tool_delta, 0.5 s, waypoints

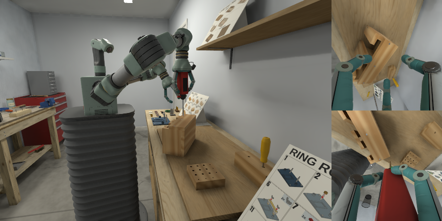R 77 82 795, 0 100 -2, 22 -2 -97, 31, tips 0 -15 143, 28 3 142, -21 17 145. L 72 156 1047, 50 85 -17, 68 -27 68, 76, tips 0 46 146, 40 -23 147, -40 -23 147. Base. Camera 462, 0 22 97, 100 1 0

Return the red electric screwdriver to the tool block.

R501499499499499500486t500532474i458488470m544471456 L500501500500500500499t500500500i500500500m500499500 B492388594
